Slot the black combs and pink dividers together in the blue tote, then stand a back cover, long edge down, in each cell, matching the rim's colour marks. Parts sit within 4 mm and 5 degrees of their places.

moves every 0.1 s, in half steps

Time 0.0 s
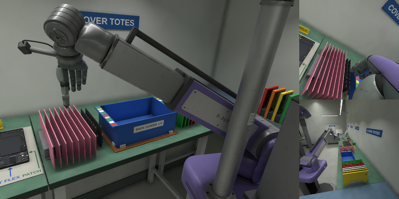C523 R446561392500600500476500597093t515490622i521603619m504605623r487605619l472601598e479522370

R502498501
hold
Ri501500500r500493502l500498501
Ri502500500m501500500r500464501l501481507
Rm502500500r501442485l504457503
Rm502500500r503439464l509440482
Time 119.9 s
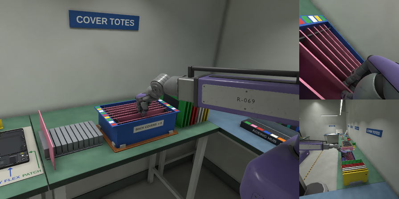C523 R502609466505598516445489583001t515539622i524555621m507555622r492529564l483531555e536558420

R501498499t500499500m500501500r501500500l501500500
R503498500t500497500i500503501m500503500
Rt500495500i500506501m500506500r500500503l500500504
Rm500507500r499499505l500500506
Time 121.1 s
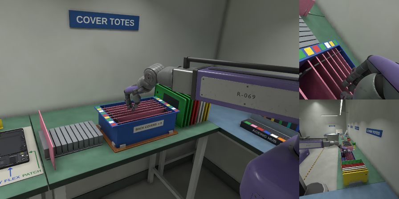C523 R487599459504598517425491566007t515537622i524559622m506559622r491531579l482532570e530549419

R376498445497440497500
R376498445497438497500
R378498446497438497500i500502500
R376498445497438497500t500505498i499499499m500498499r500500498l500500499
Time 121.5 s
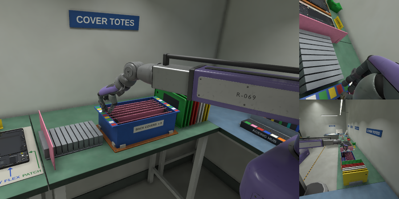C523 R462599448500599517405495530007t515537622i524561622m506558622r491531579l482532570e512549420

R376498445497438497500t500500501m500500501r500500499l500500501
R378498446496440499500t500502500i500497500m500499500l501500500
R376498445496438499500t501506498i500496500m500497499r500499497l501500498
R376498445497438497500t502513494i499493499m500494497r500499496l501499496
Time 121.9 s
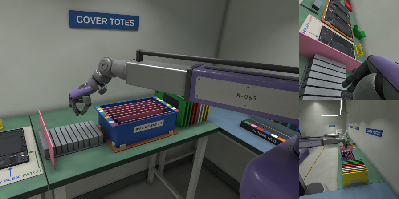C523 R437599437496599514401498488000t516542620i523557622m506555622r492531577l482532569e490548423

R378498443497440497500t500497501i500501500m500502501r500500501l500501501
R382500447497442497500r500501502
R396506453497448497500l500501502
R420518464496460499500l500500502
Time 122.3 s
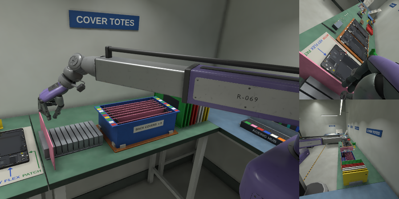C523 R414600427494599511412501452005t515538622i524558622m506558623r492532578l482532570e464548426

R455530480497476500500l500500501
R485528493
R499514496
hold
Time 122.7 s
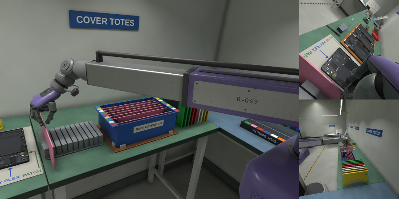C523 R409605425494599510416500446006t515538622i524558622m506558623r492532578l482532570e457552427

hold
R503498500
hold
R503504503
R501512504
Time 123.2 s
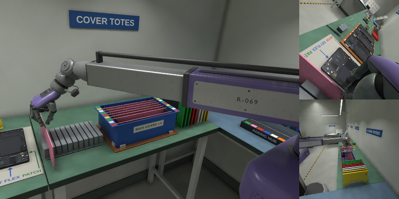C523 R410606426493599510416500446006t515538622i524558622m506558623r492532578l482532570e457553427

R500516503
R501514501t500502500i500499500m500498500
R503514500t500505500i500496499m500494500
R503512500
